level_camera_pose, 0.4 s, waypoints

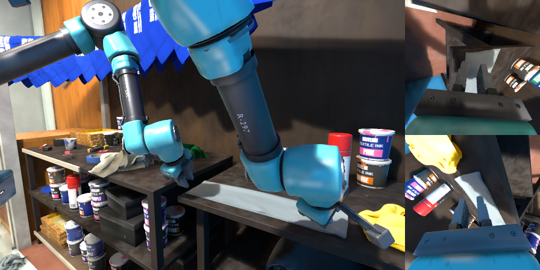R 269 234 429, 48 66 57, -63 72 -30, 20. L -61 241 653, 25 84 49, 47 -54 70, 22. Camera 999, 0 14 99, 100 2 0
R567558357548566557437572470020 L485560413525584549547446570022

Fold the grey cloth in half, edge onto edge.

R561554366540581543417552479020 L484558414522589540550454574022
